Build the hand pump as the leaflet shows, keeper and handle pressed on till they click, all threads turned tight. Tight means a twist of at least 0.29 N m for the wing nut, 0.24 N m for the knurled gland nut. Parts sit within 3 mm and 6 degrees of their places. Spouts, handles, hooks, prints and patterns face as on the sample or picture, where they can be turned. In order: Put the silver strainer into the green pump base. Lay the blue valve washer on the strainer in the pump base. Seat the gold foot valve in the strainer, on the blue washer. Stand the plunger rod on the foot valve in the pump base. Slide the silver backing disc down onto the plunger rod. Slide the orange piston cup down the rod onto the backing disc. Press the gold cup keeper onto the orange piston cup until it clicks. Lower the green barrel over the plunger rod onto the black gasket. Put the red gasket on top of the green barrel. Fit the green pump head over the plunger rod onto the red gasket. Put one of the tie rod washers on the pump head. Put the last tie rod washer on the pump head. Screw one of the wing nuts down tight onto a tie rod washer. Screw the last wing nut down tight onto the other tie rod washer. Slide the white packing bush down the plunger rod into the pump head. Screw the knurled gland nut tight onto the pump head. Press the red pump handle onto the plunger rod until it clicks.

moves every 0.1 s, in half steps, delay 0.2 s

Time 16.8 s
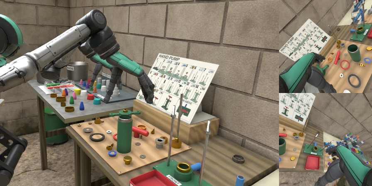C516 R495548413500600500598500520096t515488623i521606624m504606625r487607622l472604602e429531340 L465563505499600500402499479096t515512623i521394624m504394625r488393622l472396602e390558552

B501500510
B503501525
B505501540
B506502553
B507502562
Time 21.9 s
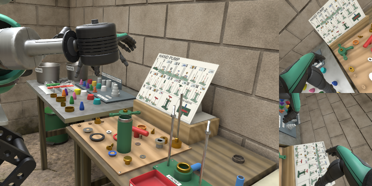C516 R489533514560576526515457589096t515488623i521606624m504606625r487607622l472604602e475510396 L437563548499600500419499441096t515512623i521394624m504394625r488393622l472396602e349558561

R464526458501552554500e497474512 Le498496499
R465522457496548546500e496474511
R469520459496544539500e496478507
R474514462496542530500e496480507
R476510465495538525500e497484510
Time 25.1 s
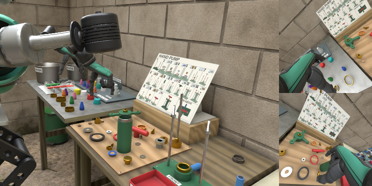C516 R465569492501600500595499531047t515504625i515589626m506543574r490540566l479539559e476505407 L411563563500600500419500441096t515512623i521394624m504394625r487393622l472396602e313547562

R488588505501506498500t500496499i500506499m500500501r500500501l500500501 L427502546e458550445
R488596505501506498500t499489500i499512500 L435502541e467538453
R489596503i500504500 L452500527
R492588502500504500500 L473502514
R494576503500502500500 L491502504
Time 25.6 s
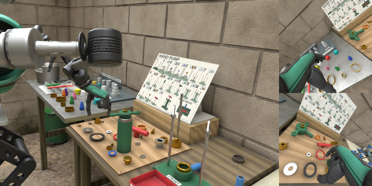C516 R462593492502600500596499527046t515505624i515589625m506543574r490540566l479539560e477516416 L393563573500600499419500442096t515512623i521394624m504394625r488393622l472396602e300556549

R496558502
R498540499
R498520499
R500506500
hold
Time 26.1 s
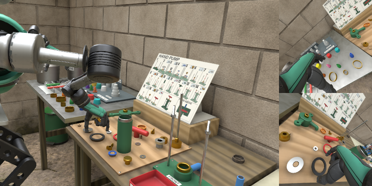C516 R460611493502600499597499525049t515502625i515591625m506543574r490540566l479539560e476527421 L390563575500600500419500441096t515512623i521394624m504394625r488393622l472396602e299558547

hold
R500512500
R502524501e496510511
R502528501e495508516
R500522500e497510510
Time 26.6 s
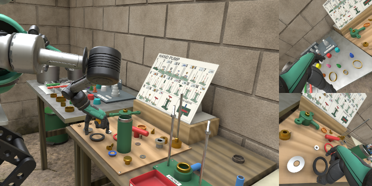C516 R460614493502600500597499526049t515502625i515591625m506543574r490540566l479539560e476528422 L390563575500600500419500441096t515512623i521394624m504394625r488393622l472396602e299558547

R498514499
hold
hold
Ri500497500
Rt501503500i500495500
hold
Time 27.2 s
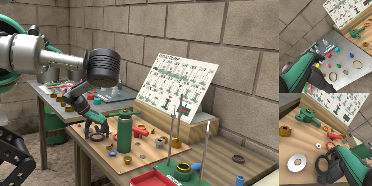C516 R460618493502600500597498526049t515502625i515591625m506543574r490540566l479539560e475530423 L390563575500600500419500441096t515512623i521394624m504394625r488393622l472396602e299558547

hold
Rt500503500
Rt500499500i500499500
Rt500499500i500498500m500500499r500500499l500500499
hold
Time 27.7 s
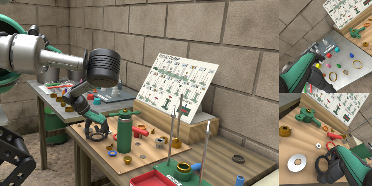C516 R460618493502600500597499526044t515506625i515586625m506543574r490540566l479539560e475530423 L390563575500600500419500441096t515512623i521394624m504394625r488393622l472396602e299558547

R500496500m500500498
R500478500r500500499
R500462493500502500500
R494462462498504499500l500500499
R490470429498506499500
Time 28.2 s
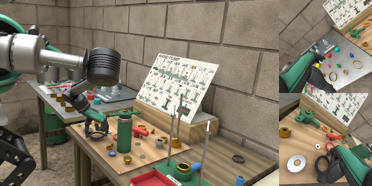C516 R460615493502600500597498525044t515504625i515585625m506543573r490540565l478539559e476529423 L390563575500600500419500441096t515512623i521394624m504394625r488393622l472396602e299558547

R492478410500508500500e506480430
R502486402500510500500e503482416
R521490401500512500500e493494392
R542492408500514500500e481506373
R560492417500514500500e465512369
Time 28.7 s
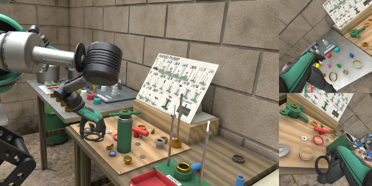C516 R460609472502600500598498518044t515504625i515585625m506543572r490540565l478539558e477524407 L390563575500600499419500441096t515512623i521394624m504394625r488393622l472396602e299558547

R572494424500514500500e459500384
R578494430499514502500
R583492437500514500500
R587492442498514499500
R589494446498514499500
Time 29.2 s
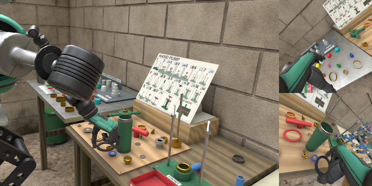C516 R478607450501600499600499505044t515504625i515585625m506543572r490540565l478539558e468524375 L390563575500600499419500441096t515512623i521394624m504394625r488393622l472396602e299558547

R594494450500514500500
R595492456500512500500
R598490462501512498500
R600488470501510498500
R601490478500508500500e514488515
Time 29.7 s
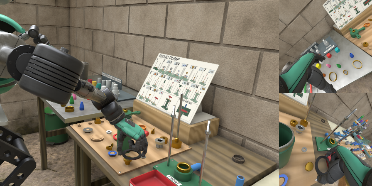C516 R504605436501600499600499493044t515504625i515585625m506543572r490540565l478539558e460523362 L390563575500600500419500441096t515512623i521394624m504394625r488393622l472396602e299558547

R602490483500506500500
R606488490
R602490492
R593496496
R576506496499500497500
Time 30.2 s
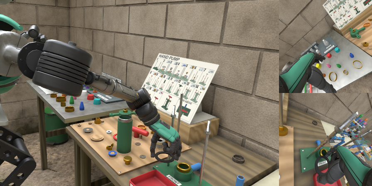C516 R532602431500600499599500487044t515504625i515585625m506543572r490540565l478539558e464521367 L390563575500600500419500441096t515512623i521394624m504394625r488393622l472396602e299558547

R545520498
R516528500
R502520501
hold
hold
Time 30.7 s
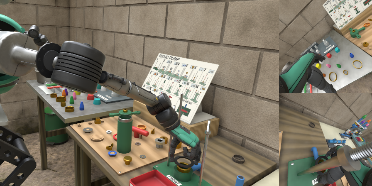C516 R546606430501600498599499487044t515504625i515585625m506543572r490540565l478539558e469522375 L390563575500600500419500441096t515512623i521394624m504394625r488393622l472396602e299558547

hold
hold
R501506498
R502512497
R501514498
R500514500
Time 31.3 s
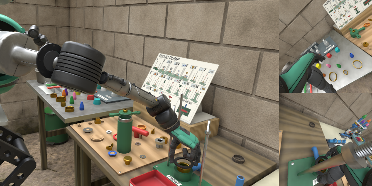C516 R546607430501600499599498487044t515504625i515585625m506543572r490540565l478539558e469522376 L390563575500600500419500441096t515512623i521394624m504394625r488393622l472396602e299558547

R500508500i500501500
R500504500i500503500m500500501r500500501l501500501
R500504500t500499500i500505500m500500502l501500502
R498506499r500500501
hold
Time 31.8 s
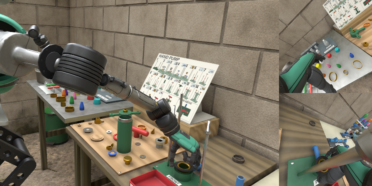C516 R546610430501600498599498487045t515504625i515586625m506543573r490540565l479539558e469523377 L390563575500600500419500441096t515512623i521394624m504394625r488393622l472396602e299558547

hold
R500500500
hold
Rt500499500i500502500
hold
R500496500
R496480500
R487460499t500501500i500497500e490484481
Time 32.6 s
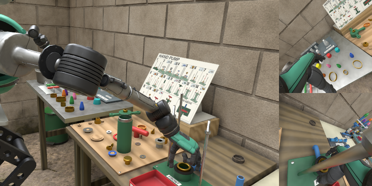C516 R546611430501600498599498487049t515503625i515591625m506543574r490540566l479539560e470523377 L390563575500600500419500441096t515512623i521394624m504394625r488393622l472396602e299558547

R461450500t500506500i500492500e481478466
R437446501t500510500i500488500e472486453
R420446502t500510500i500495500
R412448504t500502500i500496500
R411448518500502500500t500502500i500498500
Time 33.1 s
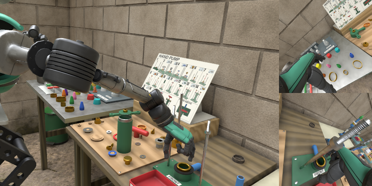C516 R538601430502600499599498487040t515508625i515583625m506543574r490540566l479539560e465520370 L390563575500600500419500441096t515512623i521394624m504394625r488393622l472396602e298557547

R414454533t500498500i500499500
R431466559499502502500t500500499i500499500m500500499l500500499
R451482580t500500499m500501500l500500499
R481502596497502501500t500501500i500498500e557484582
R509518600t500501500i500498500m500500499r500500499e559484601
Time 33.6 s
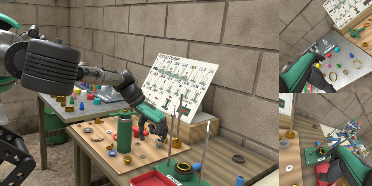C516 R516588437503600499599497486034t515512625i515580625m506543574r490540566l479539560e461519363 L389563575500600500419500441096t515512623i521394624m504394625r488393622l472396602e298558547

R530528596500502500500t500502500m500499500r499500500e549496603
R540536590i500501500l500500501e539506601
R546540584m500500501r500500501e530512600
R549542579e521518595
R545542570501500498500
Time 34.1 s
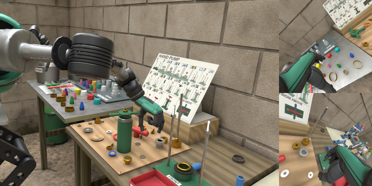C516 R519593463502600498599498484032t515514624i515578625m506543574r490540565l479539559e474518389 L390563575500600500419500441096t515512623i521394624m504394625r488393622l472396602e299558547

R537542556
R524538535
R513532514
R505520503
hold
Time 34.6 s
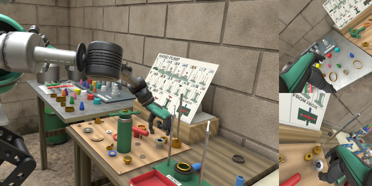C516 R529605480502600498599498484032t515514624i515579625m506543574r490540566l479539560e477524410 L390563575500600500419500441096t515512623i521394624m504394625r488393622l472396602e299558547

hold
hold
R501512498
R501524498
R500526500
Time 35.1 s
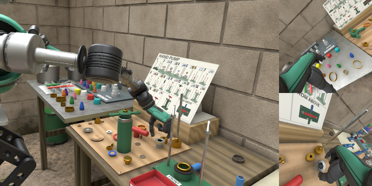C516 R529607481503600498599497484032t515514624i515579625m506543574r490540566l479539560e477525411 L390563575500600500419500441096t515512623i521394624m504394625r488393622l472396602e299558547

R500522500
R498512499
hold
hold
Rt500503500i500497500
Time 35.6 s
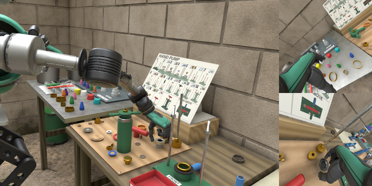C516 R529613481502600498599497484032t515514624i515579625m506543574r490540566l479539560e477528413 L390563575500600500419500441096t515512623i521394624m504394625r488393622l472396602e299558547

R500500500t500505500i500495500
Ri500495500
Rt500504500i500495500
Rt500504500i500495500
Ri500495500
Rt500502500i500497500
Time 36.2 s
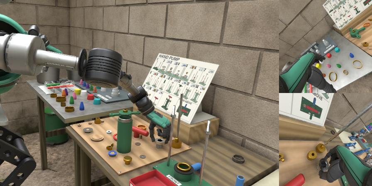C516 R529613481503600498599497484024t515519624i515574626m506543574r490540566l479539560e477528413 L390563575500600500419500441096t515512623i521394624m504394625r488393622l472396602e299558547

Rt500506499i501493498m500500498r500500498l500500498
Rt500511498i501489497m500500497r500500497l501500497
Rm500500497r500500497
R500496500t501512498i501489498m500500497r500500497l501501497
R498480499m500500497r500500497e502484497
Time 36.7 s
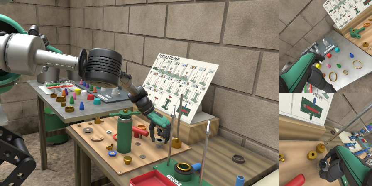C516 R529613481503600498599497484022t515520624i515571625m506544573r490540564l479539558e477528413 L390563575500600500419500441096t515512623i521394624m504394625r488393622l472396602e299558547

R495462493m500500497r500500497l500500498
R478452474m500500497r500500497l500500498
R461452452
R449454436m500500497r500501497l500501498
R445458427e486474413
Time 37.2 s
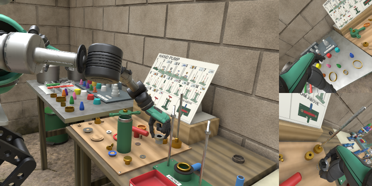C516 R527606478503600498599497484022t515520624i515571625m506544568r490540560l479540554e477524408 L390563575500600499419499441096t515512623i521394624m504394625r488393622l472396602e299558547

R447458421m500500497l500501498e479474409
R453460417m500501498r499501499
R471464411499498502500
R491464407
R515472407499498502500t502512498m500501499r500502499l500501499
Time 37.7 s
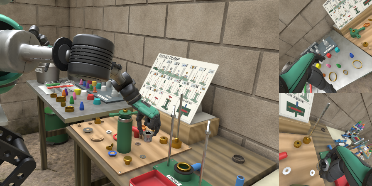C516 R514595458503600499599497484022t515520624i515571625m506544564r490541557l478541552e473518384 L390563575500600499419499441096t515512623i521394624m504394625r488393622l472396602e299558547

R537480413
R563492428500498500500
R581502448
R591516467
R594524485e527490534
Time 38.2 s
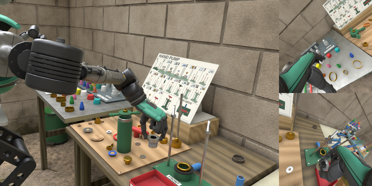C516 R520588435503600499599497486023t516520624i515571625m506545563r490543556l478542551e460520363 L390563575500600500419500441096t515512623i521394624m504394625r488393622l472396602e299558547

R584528495
R568530498499498497500
R540534498
R518530501
R504518500
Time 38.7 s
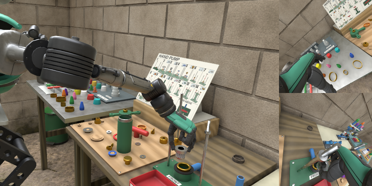C516 R543595430502600498599497487023t516520624i515571625m506545563r490543556l478542551e466519371 L390563575500600500419500441096t515512623i521394624m504394625r488393622l472396602e299558547

hold
hold
hold
hold
R502506501501500503500
R502512501500500504500
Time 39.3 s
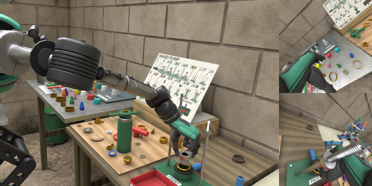C516 R545599430503600498599497487023t516520624i515571625m506545563r490543556l478542551e467520373 L390563575500600500419500441096t515512623i521394624m504394625r488393622l472396602e299558547

R500514500
R500514500
R500514500
R500514500
R500516500
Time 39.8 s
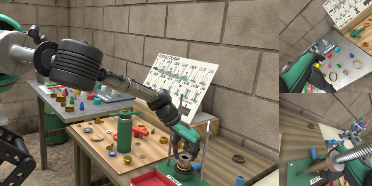C516 R546602430501600498599499487023t516520624i515571625m506545563r490543556l478542551e468521374 L390563575500600500419500441096t515512623i521394624m504394625r488393622l472396602e299558547

R498518499
R498516499
R500514500
R500508500
hold
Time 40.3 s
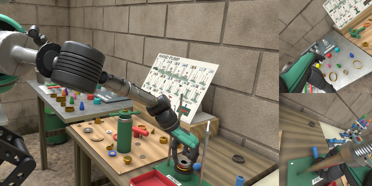C516 R545607430501600498599499487023t516520624i515571625m506545563r490543556l478542551e469522376 L390563575500600500419500441096t515512623i521394624m504394625r488393622l472396602e299558547

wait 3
R500500500t500506499i501495499
Rt499500500i500499500
Rt500499500i500501500
Rt500498500i500501500
Rt501498500i500502500
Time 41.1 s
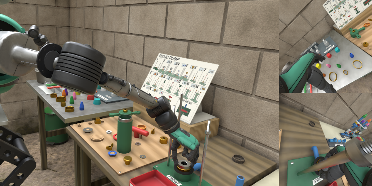C516 R546608430501600498599498487024t515519624i515572625m506545563r490543556l478542551e469522376 L390563575500600500419500441096t515512623i521394624m504394625r488393622l472396602e299558547

Rt500497500i500503500
Rt500496500i500506500m500499504r500498504l500498503
Rt500498500m500498507r500499503
Rt500499500m500498507r500498507l501498506
Rm500500506l501500504
R500490500m500500505r500500504l501500502
R497474501r500500502l500500502
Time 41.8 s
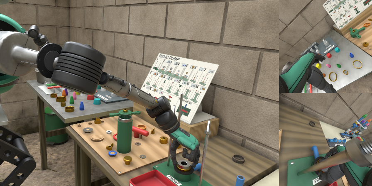C516 R545608430501600498599499487031t515515624i515579625m506543569r490541560l478540554e469522376 L390563575500600500419500441096t515512623i521394624m504394625r488393622l472396602e299558547

R493466500r500500502
R487470502l500500502
R487480502r500500501
R493492500499502502500
Rl500499501
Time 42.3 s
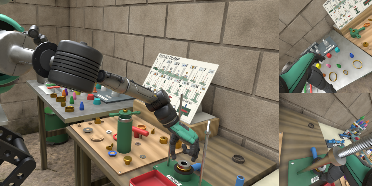C516 R544602430501600498599498487031t515515624i515579625m506543574r490541565l478540558e468521373 L390563575500600500419500441096t515512623i521394624m504394625r488393622l472396602e299558547

R502498501500500500500
hold
Rt500499500i500502500l501500500
R498500499t500494501i500508501
Rt500484501i500517501
Rt500478499i500522498
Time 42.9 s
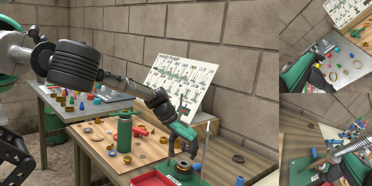C516 R543601430501600498599499487032t515514624i515579625m506543574r490541566l478539560e467521373 L390563575500600500419500441096t515512623i521394624m504394625r488393622l472396602e299558547

Rt500481498i500517497
hold
Rt500495499
hold
hold
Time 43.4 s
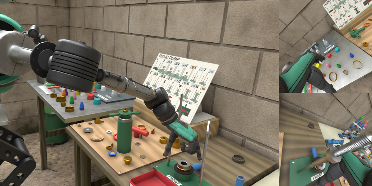C516 R543601430501600498599499486071t515488623i515606624m506543574r490541566l479539560e467521373 L390563575500600500419500441096t515512623i521394624m504394625r488393622l472396602e299558547

R482496508t500506502i500495502e498492496
R458494513t500511502i500489502
R435490504t500513501i500489501
R416486493500502500500t500511500i500488497
R406482487502506501500i500489491
R400484486501508503500i501488484
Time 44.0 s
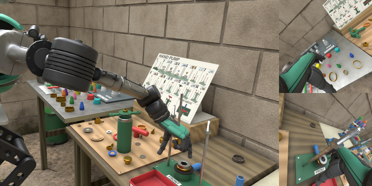C516 R535600432501600498599498487057t515497625i515595626m506543574r490541566l479539560e465520369 L390563575500600499419499441096t515512623i521394624m504394625r488393622l472396602e298558547

R396488500499510502500t500500497i501489486
R398492517499510502500t500504493i500497493
R404500537501512503500t500510485i500497497
R409508553501512503500t500511484
R418518566499512502500t500507493i500500499e555492569
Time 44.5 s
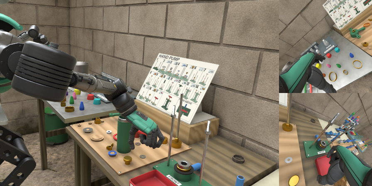C516 R508596431501600498598498479039t516506623i516577609m506543574r490541566l479539560e457521359 L390563575500600500419500441096t515512623i521394624m504394625r488393622l472396602e298558547

R428528569499512502500t500501502i501496499m500500499r500500499l500500499
R442542573499512502500t500501497i500499500m500500501r500500501l500501500
R452556571499510502500t500501496m500500501r500500501l500500501
R466560563501508503500l500500501
R477558551501506503500t500498500
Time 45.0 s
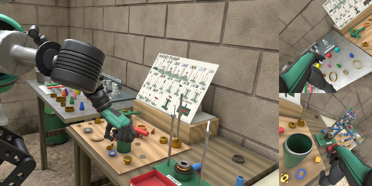C516 R487602448501600499595499468027t516516611i517574607m506543574r490541565l479539559e470522379 L390563575500600500419500441096t515512623i521394624m504394625r488393622l472396602e299558547

R487548530t500501499i500501500e511520553
R496536511
R499520502
hold
hold
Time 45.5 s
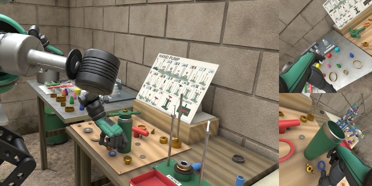C516 R481617460499600499593500464026t516518606i516575607m506543575r490541566l479539560e476528397 L390563575500600500419500441096t515512623i521394624m504394625r488393622l472396602e299558547

hold
hold
R501508498501500498500
R501516498
R500518500
R499514502
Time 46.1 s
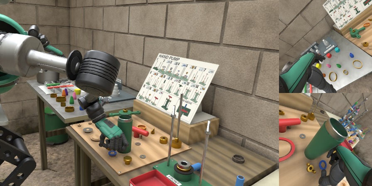C516 R481618460500600499593500464026t516518606i516576607m506543575r490541566l479539560e476529397 L390563575500600500419500441096t515512623i521394624m504394625r488393622l472396602e299558547

R500508500500502500500
hold
hold
Rt500502500i500497500
Rt501504500i501495500
